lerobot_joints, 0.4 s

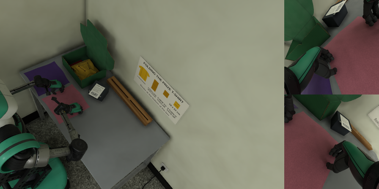R joints 62 22 -95 98 20 -73 86, 448 32 15, 2 0 -100, 100 8 2, 29, tips 15 25 124, 21 68 125, 4 70 125, -13 67 122, -28 69 110. L joints -5 22 -4 115 17 -66 7, 440 242 17, 1 1 -100, -99 11 -1, 29, tips 15 -25 124, 21 -69 125, 4 -69 125, -12 -68 122, -27 -70 109. Torso joints 313. Base. Camera 78 -694 1534, 48 30 -82, 74 -64 19
{"right_j1.pos": 62.3, "right_j2.pos": 21.8, "right_j3.pos": -95.0, "right_j4.pos": 98.2, "right_j5.pos": 19.9, "right_j6.pos": -72.8, "right_j7.pos": 86.0, "right_grip.pos": 30, "right_thumb_x.pos": 14.9, "right_thumb_y.pos": 24.8, "right_thumb_z.pos": 123.9, "right_index_x.pos": 20.9, "right_index_y.pos": 67.6, "right_index_z.pos": 125.4, "right_middle_x.pos": 3.8, "right_middle_y.pos": 69.5, "right_middle_z.pos": 125.0, "right_ring_x.pos": -12.7, "right_ring_y.pos": 66.6, "right_ring_z.pos": 121.5, "right_little_x.pos": -28.1, "right_little_y.pos": 68.5, "right_little_z.pos": 109.7, "left_j1.pos": -4.9, "left_j2.pos": 22.2, "left_j3.pos": -4.3, "left_j4.pos": 114.9, "left_j5.pos": 16.6, "left_j6.pos": -66.2, "left_j7.pos": 7.0, "left_grip.pos": 30, "left_thumb_x.pos": 15.1, "left_thumb_y.pos": -25.1, "left_thumb_z.pos": 124.0, "left_index_x.pos": 21.0, "left_index_y.pos": -69.2, "left_index_z.pos": 125.2, "left_middle_x.pos": 4.0, "left_middle_y.pos": -69.2, "left_middle_z.pos": 125.2, "left_ring_x.pos": -12.3, "left_ring_y.pos": -68.0, "left_ring_z.pos": 121.6, "left_little_x.pos": -27.0, "left_little_y.pos": -70.4, "left_little_z.pos": 109.5, "t1.pos": 313.0, "forward.pos": 0.0, "left.pos": 0.0, "turn_left.pos": 0.0}

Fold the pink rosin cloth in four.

{"right_j1.pos": 62.1, "right_j2.pos": 21.7, "right_j3.pos": -95.2, "right_j4.pos": 98.0, "right_j5.pos": 19.5, "right_j6.pos": -72.6, "right_j7.pos": 86.2, "right_grip.pos": 2, "right_thumb_x.pos": 16.5, "right_thumb_y.pos": 41.5, "right_thumb_z.pos": 120.9, "right_index_x.pos": 20.9, "right_index_y.pos": 56.9, "right_index_z.pos": 123.8, "right_middle_x.pos": 3.8, "right_middle_y.pos": 63.6, "right_middle_z.pos": 124.0, "right_ring_x.pos": -12.7, "right_ring_y.pos": 60.1, "right_ring_z.pos": 121.5, "right_little_x.pos": -27.9, "right_little_y.pos": 62.4, "right_little_z.pos": 109.7, "left_j1.pos": -4.9, "left_j2.pos": 22.1, "left_j3.pos": -4.4, "left_j4.pos": 114.7, "left_j5.pos": 16.5, "left_j6.pos": -66.0, "left_j7.pos": 7.0, "left_grip.pos": 20, "left_thumb_x.pos": 15.0, "left_thumb_y.pos": -27.8, "left_thumb_z.pos": 123.9, "left_index_x.pos": 21.0, "left_index_y.pos": -67.1, "left_index_z.pos": 125.2, "left_middle_x.pos": 4.0, "left_middle_y.pos": -66.9, "left_middle_z.pos": 125.1, "left_ring_x.pos": -12.3, "left_ring_y.pos": -65.5, "left_ring_z.pos": 121.6, "left_little_x.pos": -27.0, "left_little_y.pos": -67.2, "left_little_z.pos": 109.5, "t1.pos": 312.9, "forward.pos": -0.1, "left.pos": -0.1, "turn_left.pos": 0.0}
